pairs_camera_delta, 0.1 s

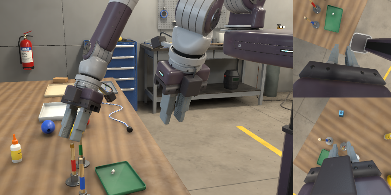R -193 94 730, -28 94 -17, -84 -15 53, 30. L 55 38 618, -15 82 55, 90 -11 41, 24. Camera 422, 0 -96 -27

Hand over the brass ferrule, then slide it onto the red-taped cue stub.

R: position x=+5 y=-43 z=-1 rotation rx=+0.0 ry=+0.0 rz=-0.1 | L: position x=+1 y=+0 z=+0 rotation rx=+0.0 ry=+0.0 rz=+0.1
